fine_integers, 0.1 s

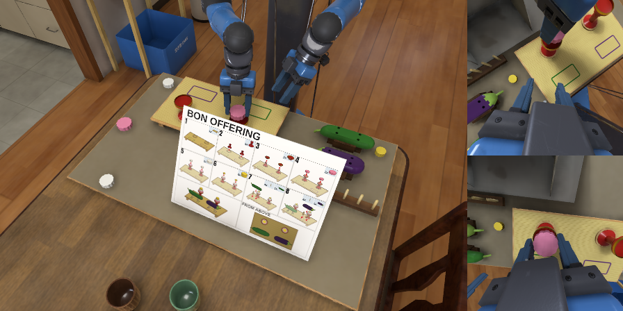R 408 30 884, 17 5 -98, 29 -96 0, 49. L 309 128 903, 36 -35 -86, -70 -71 0, 46. Base. Camera 1035 346 1595, -53 -28 -80, -44 90 -3
40812,3021,88446,-30724,-4618,-2684,4876,30915,12806,90340,26423,-10813,7158,4600,0,0,0

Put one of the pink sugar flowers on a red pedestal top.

40723,3251,88178,-30680,-4667,-2716,4562,30920,12771,90362,26425,-10816,7156,4601,-3,-14,-2
